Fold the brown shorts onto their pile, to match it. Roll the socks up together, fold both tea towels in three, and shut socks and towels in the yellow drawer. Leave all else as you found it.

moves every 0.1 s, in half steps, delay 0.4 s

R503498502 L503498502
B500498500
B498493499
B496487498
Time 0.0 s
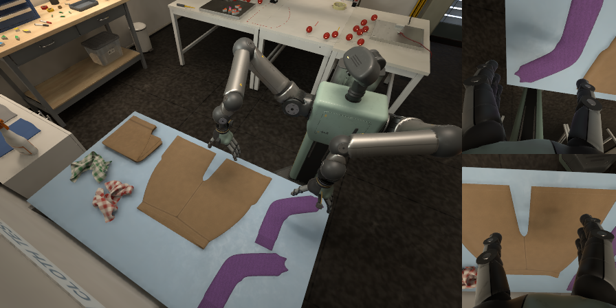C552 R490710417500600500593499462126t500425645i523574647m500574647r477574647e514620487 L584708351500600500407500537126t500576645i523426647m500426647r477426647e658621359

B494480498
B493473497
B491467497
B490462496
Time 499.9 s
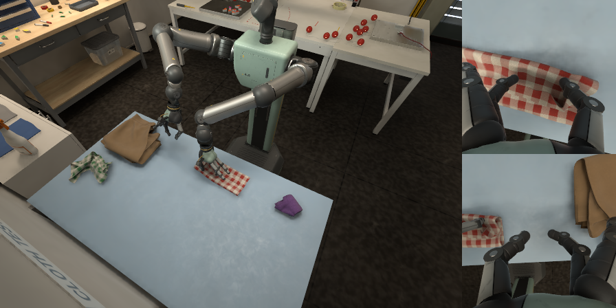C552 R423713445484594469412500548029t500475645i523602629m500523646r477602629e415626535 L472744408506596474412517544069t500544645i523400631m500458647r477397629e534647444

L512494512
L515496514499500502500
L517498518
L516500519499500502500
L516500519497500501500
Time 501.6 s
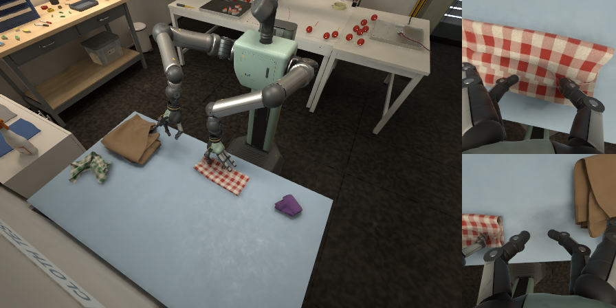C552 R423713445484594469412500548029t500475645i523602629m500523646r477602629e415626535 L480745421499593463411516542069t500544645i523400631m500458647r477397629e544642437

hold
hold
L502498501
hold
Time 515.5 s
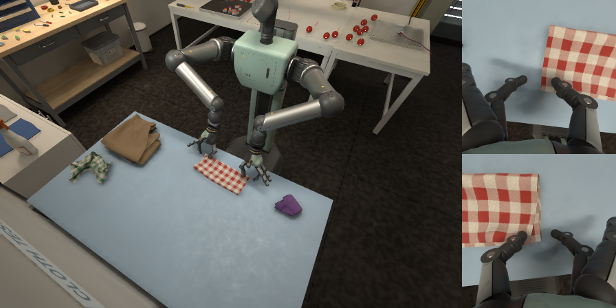C552 R463748440472589463414494551039t500471645i523602629m500528646r477602629e433641501 L523743399487592462411506545040t500530645i523397629m500472646r477398629e595640422

R493498503 L493512500
R492498505 L499516502
R492498505 L501516503
R493498503 L508510507e496502500
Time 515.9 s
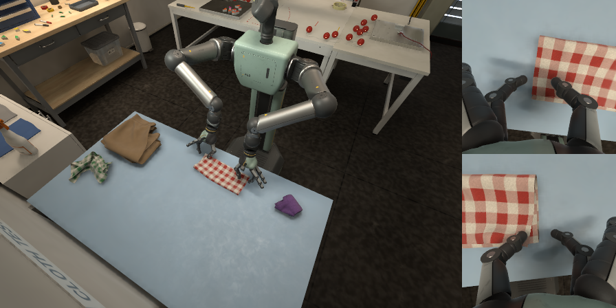C552 R461748440472589463414494551039t500471645i523602629m500528646r477602629e432641501 L517744397488592464411506545040t500530645i523397629m500472646r477398629e589641422

R496498502 L513502510497500501500
R498498503 L515498514496500502500
R498500503 L520498514
R496498502 L520498514497500501500
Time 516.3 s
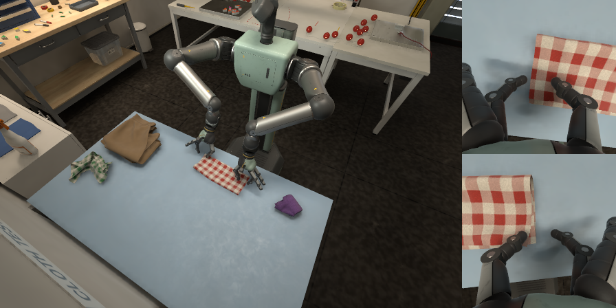C552 R459748441472589463414494551039t500471645i523602629m500528646r477602629e430641503 L518747397488592463411507545040t500530645i523397629m500472646r477398629e589642421

R496498502 L518500513497500501500
L516500508497500501500
L517498506
R501498503 L517498503499500502500
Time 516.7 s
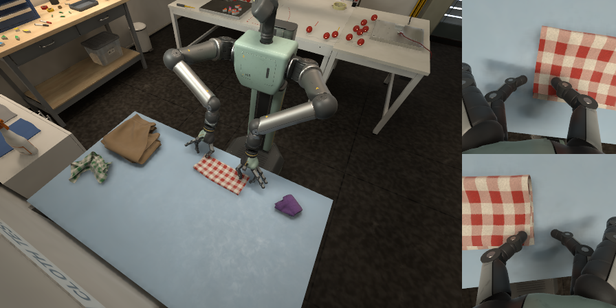C552 R459748441472589463414494551039t500471645i523602629m500528646r477602629e430641503 L521747400487591461411506545040t500530645i523397629m500472646r477398629e592642421

L517500503
L519500504497500501500
L516498505
L510498503
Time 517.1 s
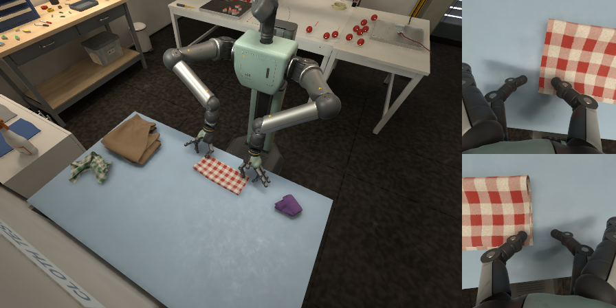C552 R458748441472589463414494551039t500471645i523602629m500528646r477602629e430641503 L524747401486591460411506545040t500530645i523397629m500472646r477398629e596642421

hold
hold
hold
R499484502 L501482503
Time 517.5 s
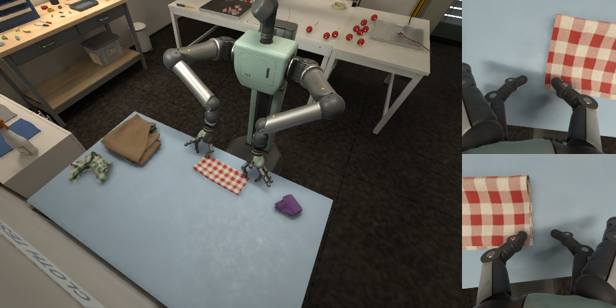C552 R458748441472589463414494551039t500471645i523602629m500528646r477602629e430641503 L527748401486590459411506545040t500530645i523397629m500472646r477398629e599642421

R499466502 L501466503
R501452503 L499452502
R500446500501500498500 L497446501503500499500
R497446493503498495500e496466519 L490444497504500500500
R492448490503498495500 L484448495504502500500
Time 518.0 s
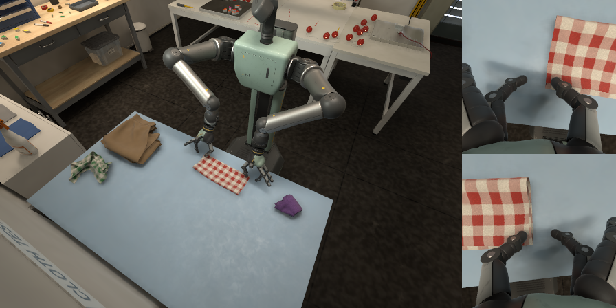C552 R458744441472589463414494551039t500471645i523602629m500528646r477602629e429639504 L527744401486590459411506545040t500530645i523397629m500472646r477398629e599640422

R487448483503498495500 L476450493504502500500
R486450477503500495500 L469450489504502500500
R483454471505500496500 L462452486504500500500e471474506
R479454464505498496500 L454454484504500500500
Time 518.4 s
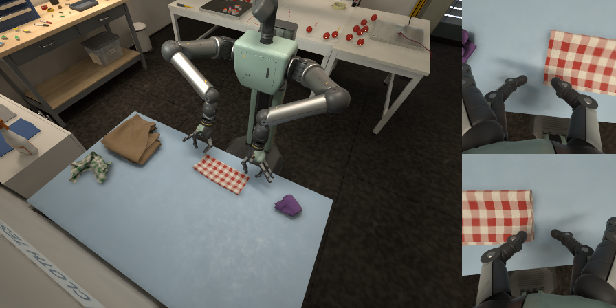C552 R457733440475590464413496550039t500471645i523602629m500528646r477602629e428631509 L525733400485591462411505546040t500530645i523397629m500472646r477398629e601634423

R476458462503498495500 L448458482504502500500
R474460458503498495500 L441458478506502501500
R471462452503500495500 L435462477
R470466449502500497500 L433468476504502500500
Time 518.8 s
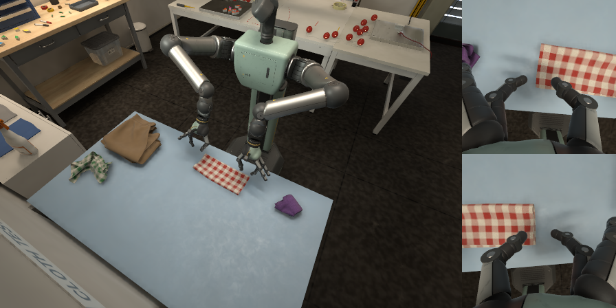C552 R454723433479592467413497549039t500471645i523602629m500528646r477602629e428627511 L517723397485592465411503546040t500530645i523397629m500472646r477398629e596629425

R476476458502498497500 L444476480
R484484469 L462484486502500501500
R492490486 L480490495
hold
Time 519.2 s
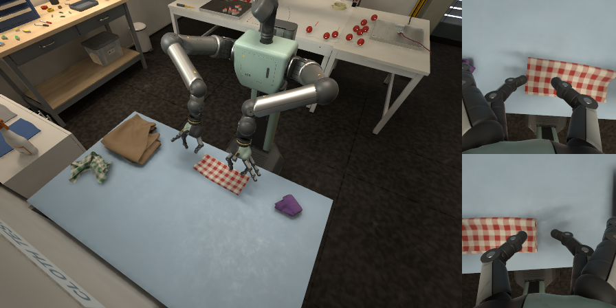C552 R447714421483594470412499548039t500471645i523602629m500528646r477602629e431625509 L502714391484594470412501548040t500530645i523397629m500472646r477398629e584627426

hold
hold
L502500501
hold
